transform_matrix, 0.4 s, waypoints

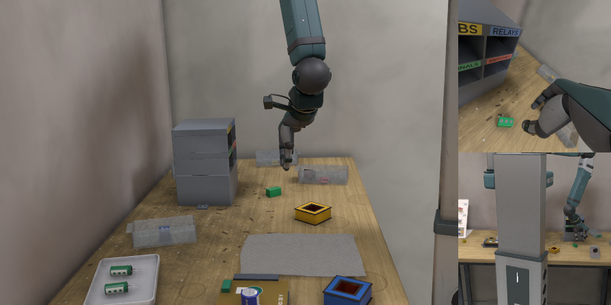R 307 -248 72, 10 14 -99, 47 -88 -8, 16, tips 15 25 124, 15 69 125, 7 44 74. Base. Camera -73 813 386, 43 -87 -24, -90 -43 -6
matrix: 0.876 0.473 0.097 0.307 0.459 -0.878 0.139 -0.248 0.151 -0.077 -0.985 0.072; gripper: 0.016; thumb: 0.015 0.025 0.124; index: 0.015 0.069 0.125; middle: 0.007 0.044 0.074
base: 0.000 0.000 0.000

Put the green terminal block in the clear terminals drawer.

matrix: 0.595 0.803 -0.040 0.322 0.802 -0.596 -0.046 -0.216 -0.060 -0.005 -0.998 0.063; thumb: 0.015 0.026 0.124; middle: 0.006 0.043 0.074
